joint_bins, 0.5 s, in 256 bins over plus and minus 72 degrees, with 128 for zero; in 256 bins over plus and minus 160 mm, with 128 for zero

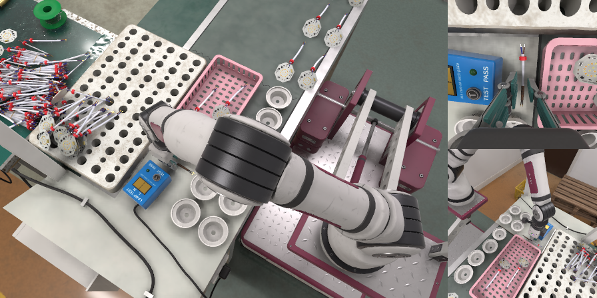R joints 62 43 -31 107 34 37 -24, 369 -514 770, -1 -4 -100, -100 -1 1, 19. Torso joints 301. Camera 589 -210 1660, -33 -20 -92, -51 86 0

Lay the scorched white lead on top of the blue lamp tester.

129 129 129 128 129 126 127 41 128
